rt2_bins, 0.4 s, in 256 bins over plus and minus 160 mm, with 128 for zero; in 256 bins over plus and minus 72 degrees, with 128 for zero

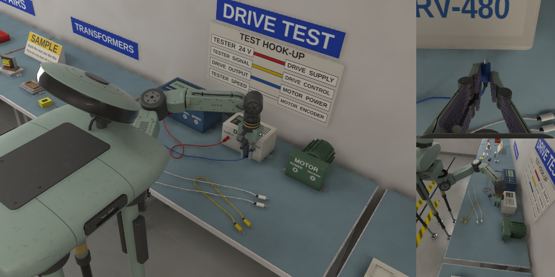R 740 -138 62, 5 0 -100, -2 -100 0, 12. Base. Camera -371 -671 1053, 67 44 -60, 58 -81 5

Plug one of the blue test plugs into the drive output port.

0 137 127 128 128 128 128 254 128 128 128
